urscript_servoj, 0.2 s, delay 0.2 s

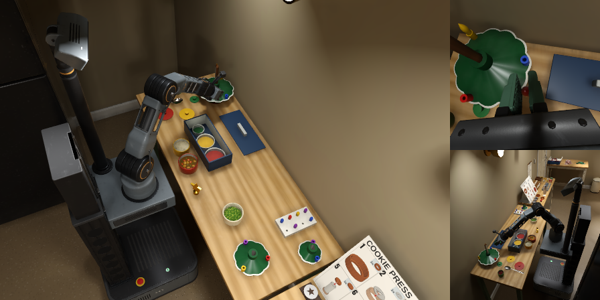R joints -35 35 97 -82 10 -88, 586 324 139, 69 26 -68, 35 -94 0, 13. Torso joints 484. Base. Camera -36 -858 1397, 31 53 -79, 90 -44 6
servoj([-0.6067, 0.6064, 1.6968, -1.4352, 0.1798, -1.5375])
rq_move(219)
set_torso([0.484])
set_base([0.000, 0.000, 0.0000])

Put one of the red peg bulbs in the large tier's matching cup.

servoj([-0.7896, 0.6903, 1.5813, -1.3419, 0.3008, -1.5435])
rq_move(232)
set_base([0.000, 0.000, -0.0002])
